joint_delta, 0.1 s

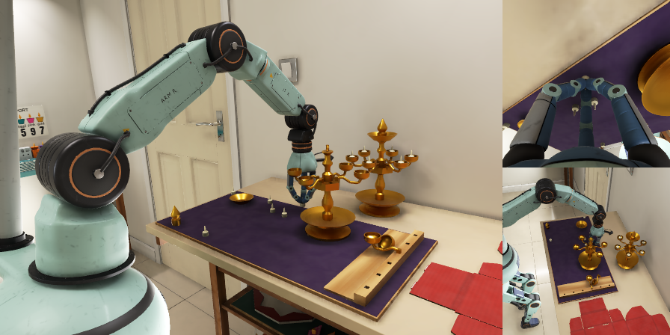R joints 8 43 75 2 52 151, 580 -79 53, 0 0 -100, -94 -35 0, 0, tips 0 -8 146, 5 3 147, -8 4 147. Torso joints 245. Base. Camera -299 -571 418, 76 60 -25, 60 -79 -6

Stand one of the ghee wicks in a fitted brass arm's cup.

R509443533501525491500t500508497i491494495m509495495 B500500500
